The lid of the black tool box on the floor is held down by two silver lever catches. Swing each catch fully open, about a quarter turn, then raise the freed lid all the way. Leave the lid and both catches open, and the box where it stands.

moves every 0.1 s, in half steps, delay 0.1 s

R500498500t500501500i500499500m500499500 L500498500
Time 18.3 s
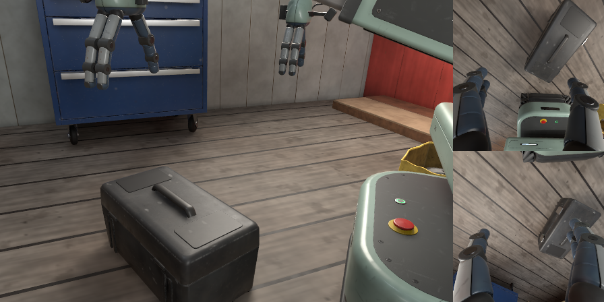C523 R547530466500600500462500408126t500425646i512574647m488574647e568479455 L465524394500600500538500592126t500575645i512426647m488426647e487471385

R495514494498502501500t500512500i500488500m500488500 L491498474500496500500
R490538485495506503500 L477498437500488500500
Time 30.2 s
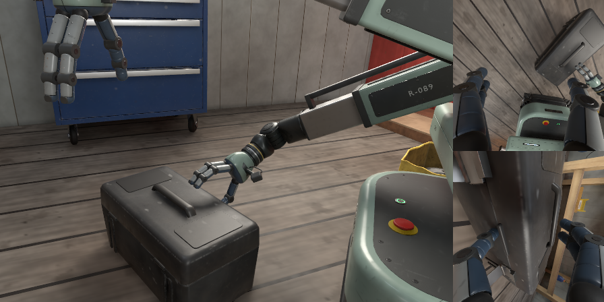C523 R495609442429550451462414467101t500440646i512558646m488558647e558566461 L459524373500600500525500597126t500575645i512426647m488426647e482471368

R493472496506500493500t500507501i500495501m500496501
R492466493507500492500t500510501i500494501m500494501
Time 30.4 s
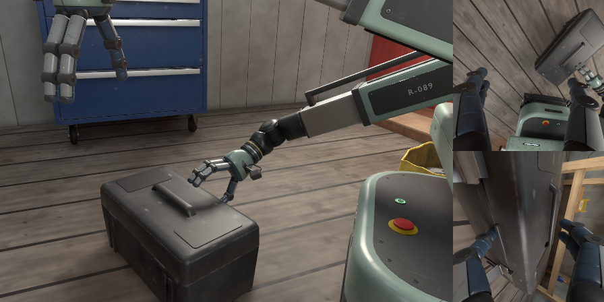C523 R495607442430553452460415466101t500439645i512556647m488557647e557563461 L459524373500600500525500597126t500575645i512426647m488426647e482471368

R488462490510500488500t500511501i500494501
R483452487512500487500t500510501i500495500m500495500
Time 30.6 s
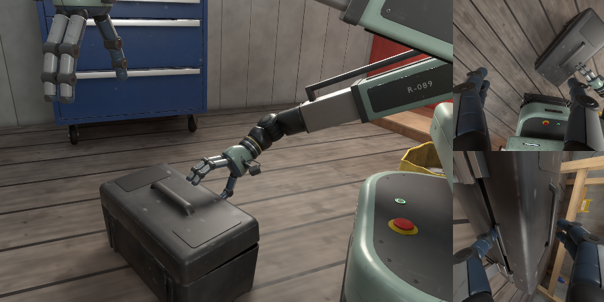C523 R494603441432557454456418463092t500443646i512552648m488553648e556559459 L459524373500600500525500597126t500575645i512426647m488426647e482471368

R477440481513500483500t500510501i500495500m500496500
R470430474516500480500t500511500i500495500m500495500
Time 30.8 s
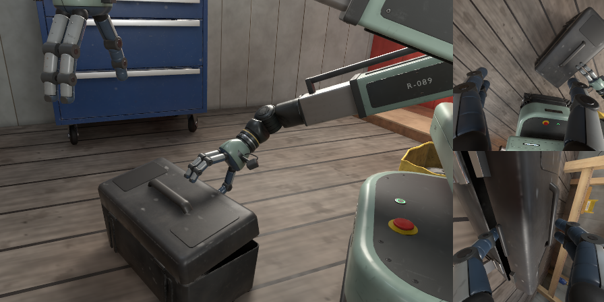C523 R493599440435561456453421460088t500445646i512550647m488551647e554553457 L459524373500600500525500597126t500575645i512426647m488426647e482471368

R462422468519500477500t500512500i500494500m500494500
R455418462522500475500t500512500i500493500m500493500
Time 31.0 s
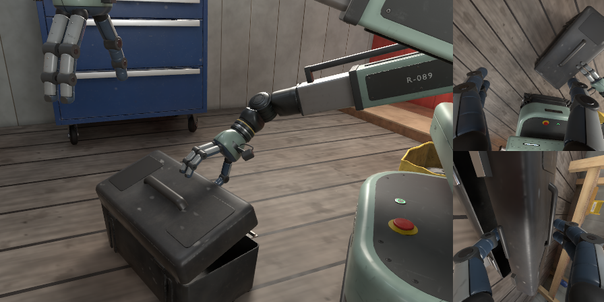C523 R489592437440570460447429454077t500452646i512546647m488547647e549544453 L459524373500600500525500597126t500575645i512426647m488426647e482471368

R445416454522500475500t500513499i500492499m500492499
R438420448523500473500t500513499i500492499m500492499
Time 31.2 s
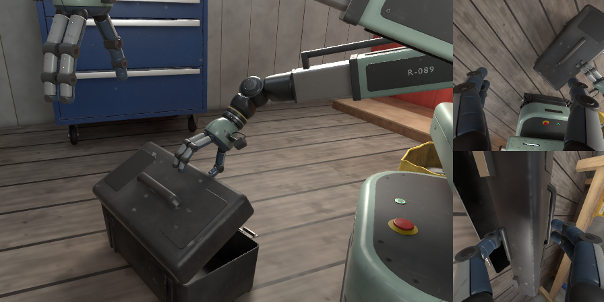C523 R486586434445575464443434451069t500456646i512542647m488543647e543535448 L459524373500600500525500597126t500575645i512426647m488426647e482471368

R432426442523500473500t500513498i500491499m500491499
R428434441523502473500t500513498i500490499m500489499
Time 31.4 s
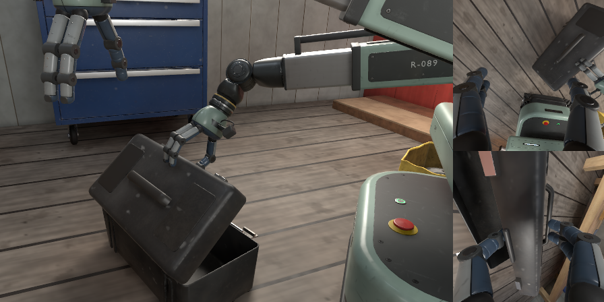C523 R480580429451582469438443447057t500463645i512537646m488538646e534527442 L459524373500600500525500597126t500575645i512426647m488426647e482471368

R430446442519502477500t500496500i500502500m500501500
R433458445516500482500t500491501
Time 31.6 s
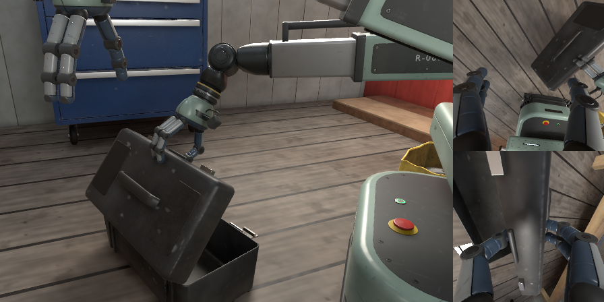C523 R472574423459588476432453443054t500464645i512535646m488535646e524520435 L459524373500600500525500597126t500575645i512426647m488426647e482471368

R436472448510500488500t500490501i500506500
R438482448i500503500
